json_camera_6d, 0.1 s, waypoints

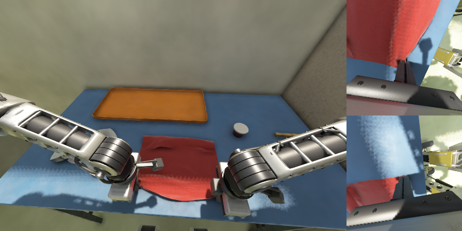R 142 246 395, 0 68 73, -6 73 -68, 2. L -121 225 416, 1 69 73, -6 73 -68, 2. Base. Camera 467, 0 -71 -71
{"right": {"position": [0.142, 0.246, 0.395], "rotation": [0.998, 0.045, -0.040, -0.060, 0.728, -0.683], "gripper": 0.002}, "left": {"position": [-0.121, 0.225, 0.416], "rotation": [0.998, 0.034, -0.045, -0.055, 0.727, -0.685], "gripper": 0.002}, "base": [0.000, 0.000, 0.000]}

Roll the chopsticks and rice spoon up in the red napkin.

{"right": {"position": [0.142, 0.245, 0.396], "rotation": [0.998, 0.045, -0.039, -0.059, 0.725, -0.686], "gripper": 0.000}, "left": {"position": [-0.122, 0.224, 0.417], "rotation": [0.998, 0.041, -0.048, -0.063, 0.723, -0.688], "gripper": 0.000}, "base": [0.000, 0.000, 0.000]}
